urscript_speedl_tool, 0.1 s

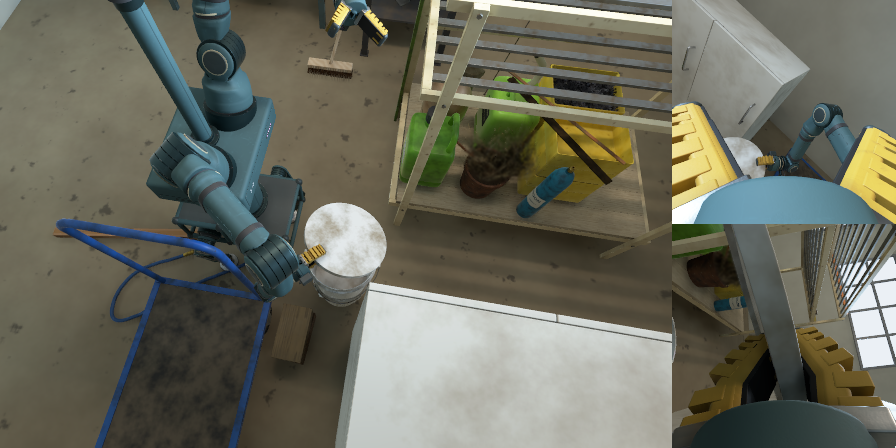R -52 1119 357, 81 0 59, -1 -100 0, 1. L 50 615 695, 23 13 -97, -86 -43 -26, 87. Camera 1922, 0 93 37, 100 0 0

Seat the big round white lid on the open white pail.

speedl(in_tool([0.017, -0.217, 0.019, 0.00, 0.00, 0.00]), a=5) # right
rq_move(255) # right
speedl(in_tool([0.000, 0.000, 0.000, 0.00, 0.00, 0.00]), a=5) # left
rq_move(1) # left
